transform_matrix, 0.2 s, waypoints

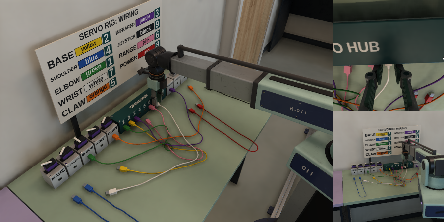R 229 -732 848, 0 0 -100, -95 -32 0, 23. Base. Camera 752 72 1608, -44 -62 -65, -82 58 1
matrix: 0.319 -0.948 0.002 0.229 -0.948 -0.319 -0.003 -0.732 0.004 0.000 -1.000 0.848; gripper: 0.023
base: 0.000 0.000 0.000

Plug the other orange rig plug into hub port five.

matrix: 0.325 -0.946 0.001 0.201 -0.946 -0.325 0.001 -0.736 -0.001 -0.001 -1.000 0.873
base: -0.001 0.000 0.000
